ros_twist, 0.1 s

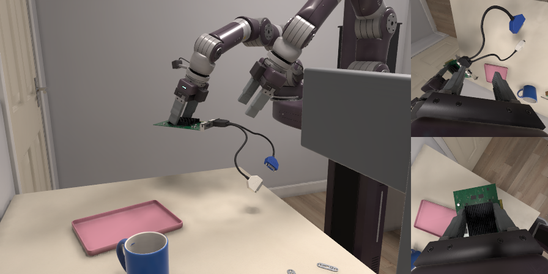R 581 -28 231, 26 -36 -90, -83 -55 -1, 61. L 455 146 279, 38 -42 -82, 23 91 -35, 62. Camera 976 967 438, -42 -87 -24, -90 44 -2

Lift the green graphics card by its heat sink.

right_twist: {linear: {x: -0.047, y: 0.010, z: 0.003}, angular: {x: 0.02, y: -0.05, z: -0.11}}
right_gripper: {position: 0.051}
left_twist: {linear: {x: 0.020, y: -0.061, z: 0.036}, angular: {x: 0.55, y: -0.42, z: -1.28}}
left_gripper: {position: 0.062}
